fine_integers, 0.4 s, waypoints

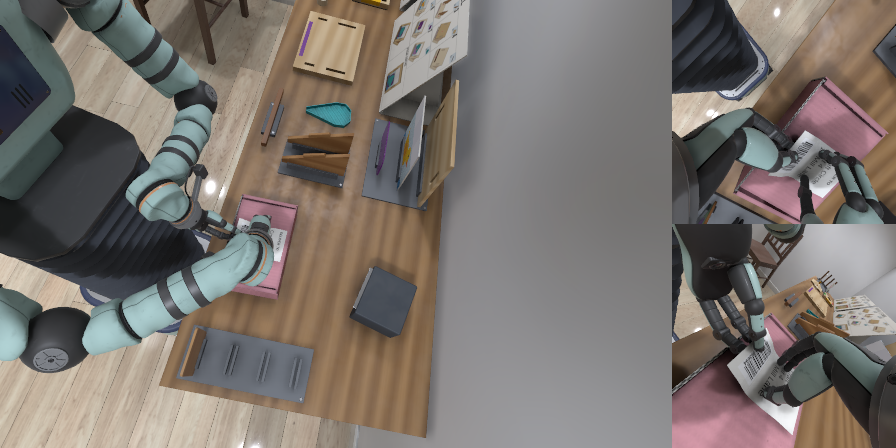R 446 71 81, 0 1 -100, -20 98 1, 34, tips 13 16 105, 18 62 105, 3 63 105. L 394 63 84, 89 15 -43, 43 -2 90, 0, tips 13 -33 104, 18 -42 105, 2 -40 104. Base. Camera 604 -160 840, -2 41 -91, 93 35 14
44619,7112,8060,3170,-31219,-186,3376,1287,1615,10464,1759,6236,10495,317,6266,10501,39368,6347,8427,15010,16234,11079,0,1325,-3267,10399,1819,-4158,10492,247,-4038,10445,0,0,0

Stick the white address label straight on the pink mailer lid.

44611,7152,7379,3169,-31234,-197,3437,1291,1589,10483,1756,6255,10498,319,6295,10492,39332,6291,8405,14982,16220,11103,59,1224,-4355,10004,1675,-3438,10176,362,-3623,10233,-8,5,-3
